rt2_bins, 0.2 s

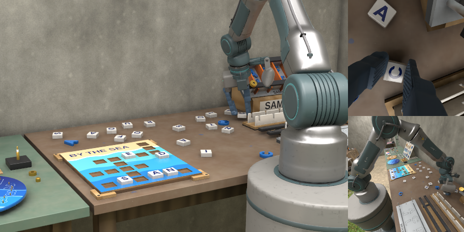R 555 -372 33, 4 -29 -96, -72 -68 17, 28. Base. Camera -692 1090 528, 71 -65 -26, -67 -74 0

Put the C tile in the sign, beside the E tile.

0 126 139 134 128 128 123 254 128 128 128
